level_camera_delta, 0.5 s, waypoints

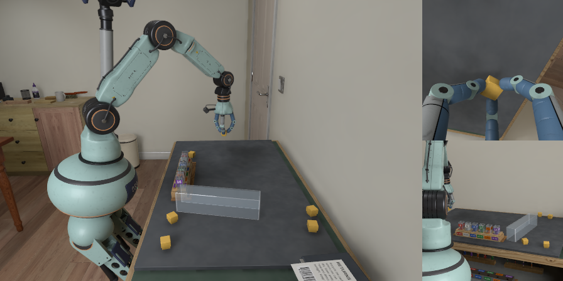R 58 419 1229, 2 100 1, 20 -1 98, 23, tips 0 -19 144, 18 9 145, -18 9 145. Base. Camera 529, -1 36 93, 100 2 0

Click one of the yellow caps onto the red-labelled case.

R416481402499487500485t500519490i471486481m529487481
